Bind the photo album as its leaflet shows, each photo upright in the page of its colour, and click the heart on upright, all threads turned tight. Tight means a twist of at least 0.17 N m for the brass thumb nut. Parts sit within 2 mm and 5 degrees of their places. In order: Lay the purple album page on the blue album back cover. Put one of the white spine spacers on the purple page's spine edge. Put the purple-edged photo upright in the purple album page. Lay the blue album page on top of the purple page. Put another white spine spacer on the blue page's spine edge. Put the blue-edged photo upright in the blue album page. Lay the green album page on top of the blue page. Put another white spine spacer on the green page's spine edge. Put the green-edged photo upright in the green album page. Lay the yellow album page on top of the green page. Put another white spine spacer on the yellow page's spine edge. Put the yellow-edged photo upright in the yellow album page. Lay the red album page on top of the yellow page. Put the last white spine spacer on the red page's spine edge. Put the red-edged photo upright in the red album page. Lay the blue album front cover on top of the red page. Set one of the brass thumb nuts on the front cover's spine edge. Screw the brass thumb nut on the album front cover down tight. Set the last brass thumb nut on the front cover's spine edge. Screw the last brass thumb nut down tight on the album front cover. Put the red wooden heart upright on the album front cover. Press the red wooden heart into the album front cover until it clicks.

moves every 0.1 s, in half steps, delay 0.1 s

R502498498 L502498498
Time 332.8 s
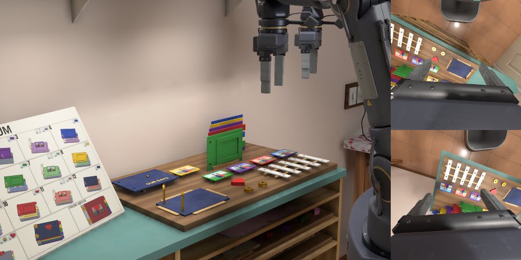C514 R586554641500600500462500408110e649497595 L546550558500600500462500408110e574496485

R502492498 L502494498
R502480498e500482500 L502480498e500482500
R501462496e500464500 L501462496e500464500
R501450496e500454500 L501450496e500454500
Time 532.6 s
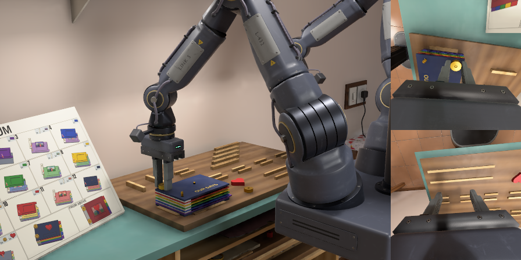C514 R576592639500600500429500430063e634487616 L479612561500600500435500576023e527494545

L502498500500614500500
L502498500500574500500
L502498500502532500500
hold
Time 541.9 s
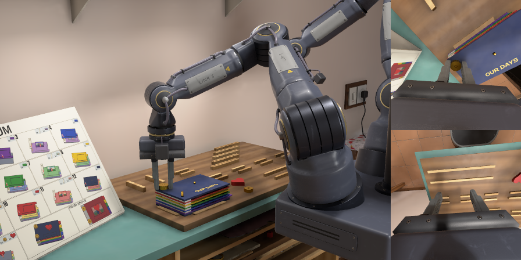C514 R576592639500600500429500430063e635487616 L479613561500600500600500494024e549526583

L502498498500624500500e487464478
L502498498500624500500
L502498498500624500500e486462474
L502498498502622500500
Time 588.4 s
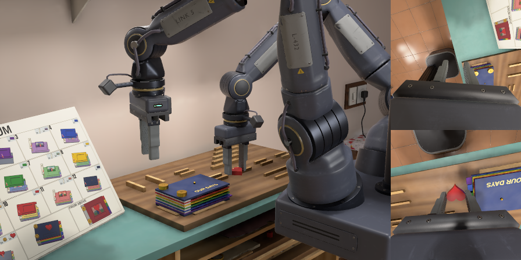C514 R524608582499600500423499436042e581500602 L477577512500600500458500591034e541482484

R407494458500492500500
R418506463500492500500
R438512472500494502500
R457510480
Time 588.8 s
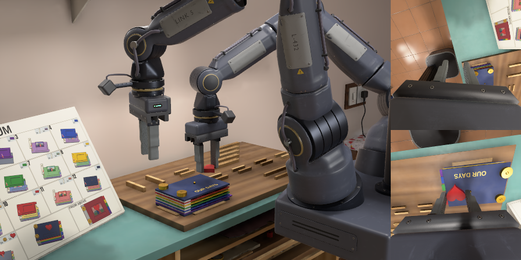C514 R505606574501600500427501432042e570509596 L476577511500600500458500591034e541483484

R472508486500498502500
R487504494
hold
hold
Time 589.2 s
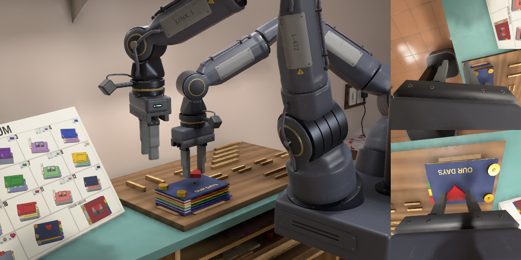C514 R498608571500600500428500430042e565514593 L476577511500600500458500591034e541483484

hold
R502500500
R502504500
R502508500
R502508502
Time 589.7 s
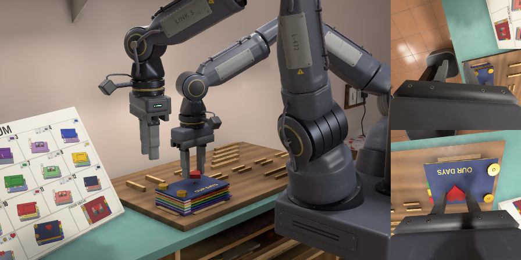C514 R498608571500600500428500430042e565514593 L476577511500600500458500591034e541483484

R502508502
R502506500
R502508500
R502508500
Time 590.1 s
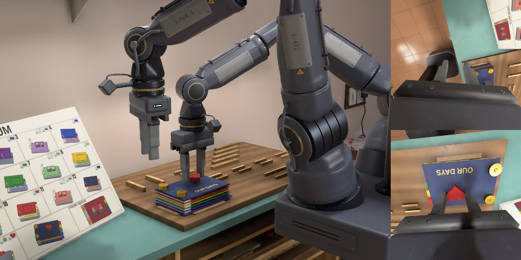C514 R498610571500600500428500430042e564515593 L476577511500600500458500591034e541483484

R502508500
R504506499
R504504499
R504502499
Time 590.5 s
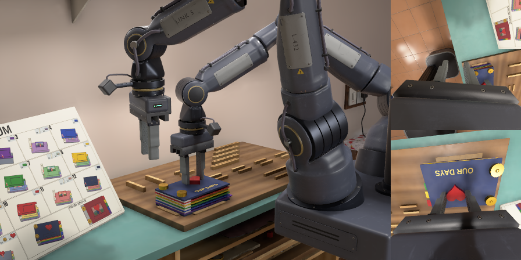C514 R498612571500600500428500430042e564516593 L476577511500600500458500591034e541483484

hold
hold
R504500499500500500510
R504500499500500500507
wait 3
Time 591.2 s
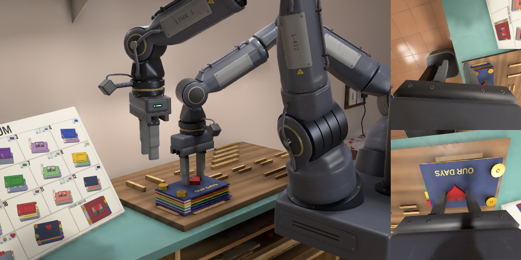C514 R498612571500600500428500430044e564516593 L476577511500600500458500591034e541483484

hold
R502496502
R502492502
R502486500
R502482500
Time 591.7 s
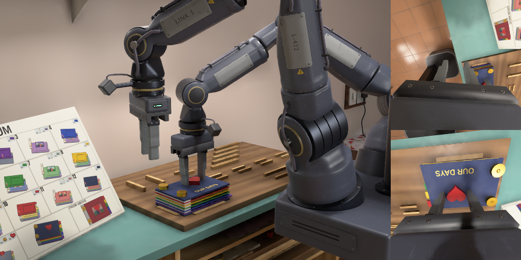C514 R498612571500600500428500430049e564516593 L476577511500600500458500591034e541483484

R504482497
R505486495
R507490495
R507494495
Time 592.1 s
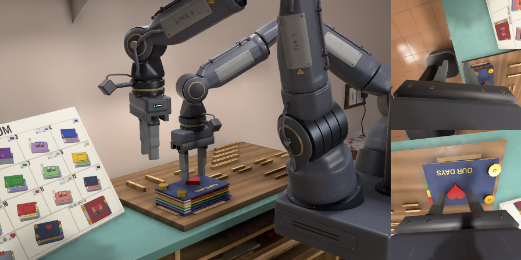C514 R498609571500600500428500430049e565515593 L476577511500600500458500591034e541483484

R506496497500500500460
R506498499500500500460
R504498499500500500460
hold
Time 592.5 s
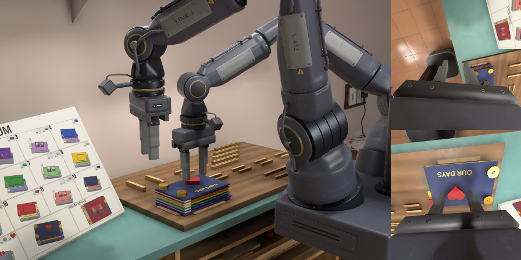C514 R499608570500600500428500430049e565514592 L476577511500600500458500591034e541483484

R502500500
hold
hold
hold
R504498501500500500466
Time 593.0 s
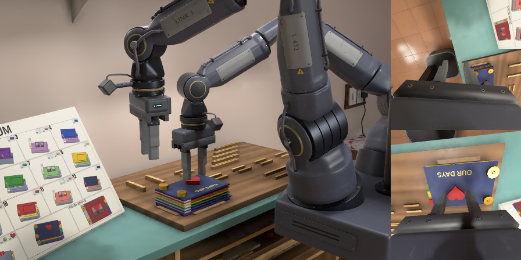C514 R499609570500600500428500430035e565514592 L476577511500600500458500591034e541483484

hold
hold
R502498500
hold
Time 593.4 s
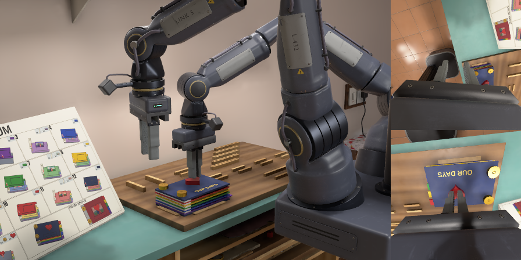C514 R499609570500600500428500430003e565514593 L476577511500600500458500591034e541483484

hold
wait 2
R502500500
R502504500
R502508500
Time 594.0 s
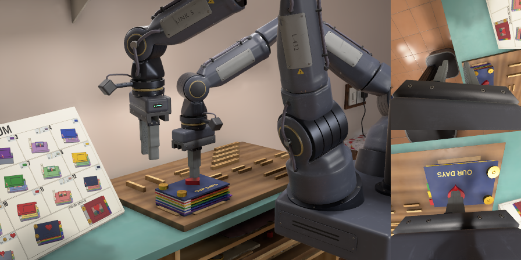C514 R499609570500600500428500430000e565514592 L476577511500600500458500591034e541483484

R504510499
R504510499
R502510500
R502514500
